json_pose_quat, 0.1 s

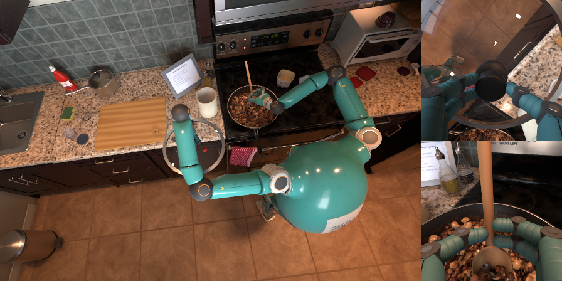R 594 48 105, 89 12 -45, 14 -99 0, 4, tips 0 -13 130, 12 9 131, -12 9 130. L 377 500 244, 0 -1 -100, 93 37 -1, 33, tips 0 26 145, 12 -24 146, -12 -24 146. Base. Camera -84 507 1124, 43 -9 -90, -37 -93 -8
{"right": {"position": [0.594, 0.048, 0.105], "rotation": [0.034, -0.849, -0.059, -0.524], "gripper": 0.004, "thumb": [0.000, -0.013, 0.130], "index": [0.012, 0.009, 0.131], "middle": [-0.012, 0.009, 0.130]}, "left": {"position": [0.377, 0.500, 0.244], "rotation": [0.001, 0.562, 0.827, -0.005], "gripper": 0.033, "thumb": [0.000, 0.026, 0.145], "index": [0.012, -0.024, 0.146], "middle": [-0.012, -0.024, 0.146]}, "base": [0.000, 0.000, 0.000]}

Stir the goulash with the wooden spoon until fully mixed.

{"right": {"position": [0.552, 0.067, 0.134], "rotation": [0.041, -0.849, -0.075, -0.521], "gripper": 0.000, "thumb": [0.000, 0.004, 0.117], "index": [0.012, -0.006, 0.121], "middle": [-0.012, -0.006, 0.120]}, "left": {"position": [0.377, 0.499, 0.246], "rotation": [0.000, 0.562, 0.827, -0.005], "gripper": 0.018, "thumb": [0.000, -0.004, 0.133], "index": [0.012, 0.000, 0.136], "middle": [-0.012, 0.000, 0.137]}}
